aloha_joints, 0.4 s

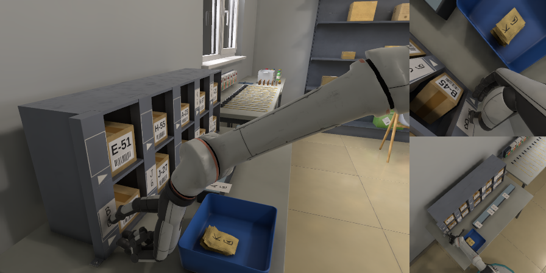R joints -7 17 106 11 29 143, 756 116 74, 88 35 -33, -30 -14 -94, 36, tips 21 36 176, 34 93 178, 9 93 178, -14 57 93, -30 55 84. Torso joints 328. Base. Camera 357 410 485, 48 -80 -36, -85 -52 1
[-0.126, 0.305, 1.851, 0.187, 0.499, 2.500, 0.27, 0.021, 0.036, 0.176, 0.034, 0.093, 0.178, 0.009, 0.093, 0.178, -0.014, 0.057, 0.093, -0.030, 0.055, 0.084, 0.328, 0.000, 0.000, 0.000]

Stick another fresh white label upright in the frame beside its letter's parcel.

[-0.127, 0.321, 1.828, 0.175, 0.511, 2.507, 0.35, 0.025, 0.024, 0.179, 0.034, 0.093, 0.178, 0.009, 0.094, 0.178, -0.014, 0.057, 0.093, -0.030, 0.055, 0.084, 0.328, 0.000, 0.000, 0.000]
